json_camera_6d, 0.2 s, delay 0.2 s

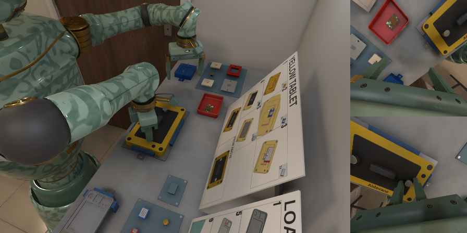R -86 55 689, 0 71 70, 30 67 -68, 26. L 35 -161 819, -1 72 69, -98 14 -15, 110. Camera 565, -1 -71 -70
{"right": {"position": [-0.086, 0.055, 0.689], "rotation": [0.955, -0.209, 0.212, 0.298, 0.669, -0.681], "gripper": 0.026}, "left": {"position": [0.035, -0.161, 0.819], "rotation": [0.202, 0.678, -0.706, -0.979, 0.135, -0.150], "gripper": 0.110}}

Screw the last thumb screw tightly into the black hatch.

{"right": {"position": [-0.085, 0.055, 0.689], "rotation": [0.944, 0.231, -0.234, -0.329, 0.664, -0.671], "gripper": 0.009}, "left": {"position": [0.035, -0.161, 0.819], "rotation": [0.201, 0.679, -0.706, -0.979, 0.135, -0.150], "gripper": 0.110}}
